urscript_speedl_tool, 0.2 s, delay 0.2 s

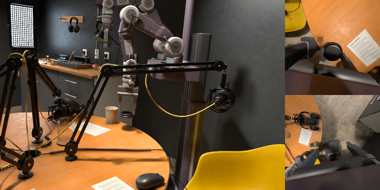R -234 51 1681, 0 100 0, -7 0 100, 110. L -58 394 1349, 0 100 -1, -100 0 4, 67. Camera 497, 2 21 98, 100 -7 0

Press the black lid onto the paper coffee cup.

speedl(in_tool([0.000, 0.000, 0.000, 0.00, 0.00, 0.00]), a=5) # right
rq_move(0) # right
speedl(in_tool([-0.162, 0.147, -0.052, 0.00, 0.00, 0.00]), a=5) # left
rq_move(108) # left
